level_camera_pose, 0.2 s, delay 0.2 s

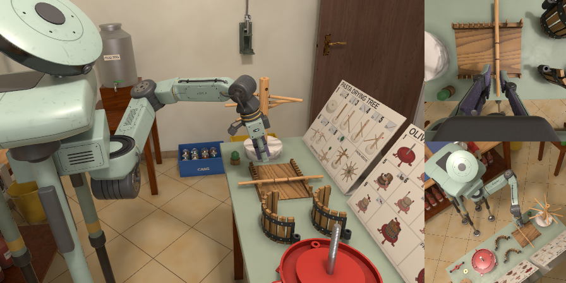R 146 525 920, 28 96 2, 5 0 -100, 18. Base. Camera 648, -2 45 89, 100 5 0
R537631480528596502505500400018 B500500500

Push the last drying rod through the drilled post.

R538643478526596502508500400018
